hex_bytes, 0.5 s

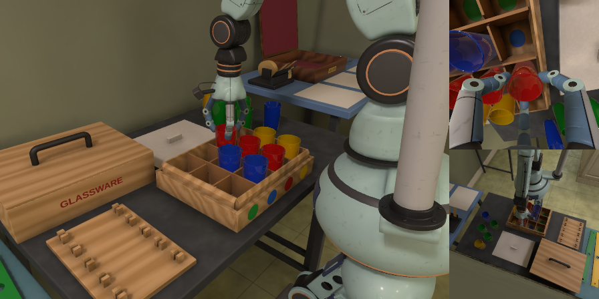R 15 373 831, -1 100 0, -11 0 99, 51, tips 0 -33 146, 30 18 146, -29 17 146. Base. Camera 482, 1 46 89, 100 -3 0

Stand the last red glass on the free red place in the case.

7FE804875800800800A0980070784F92D8C48736D38A8873800800800
